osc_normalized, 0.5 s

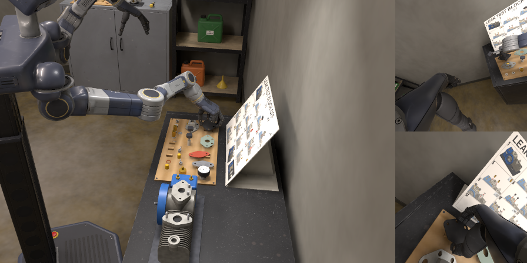R 686 -7 27, 0 0 -100, 92 -39 0, 54, tips 15 11 124, 24 80 125, 6 80 126, -10 41 59, -21 41 53. L 422 300 359, 0 0 -100, -100 0 0, 96, tips 15 12 123, 21 -106 124, 4 -106 125, -13 -107 122, -28 -104 102. Base. Camera 155 -1294 887, 29 79 -55, 95 -32 4

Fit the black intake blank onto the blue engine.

[-0.257, -0.462, 0.263, 0.000, 0.000, 0.000, 0.19, 0.000, 0.000, 0.000, 0.000, 0.000, 0.000, 0.000, 0.000, 0.000, 0.000, 0.000, 0.000, 0.000, 0.000, 0.000, -0.001, -0.003, 0.001, 0.000, 0.000, 0.000, -1.00, 0.000, 0.000, 0.000, 0.000, 0.000, 0.000, 0.000, 0.000, 0.000, 0.000, 0.000, 0.000, 0.000, 0.000, 0.000, 0.000, 0.000, 0.000]
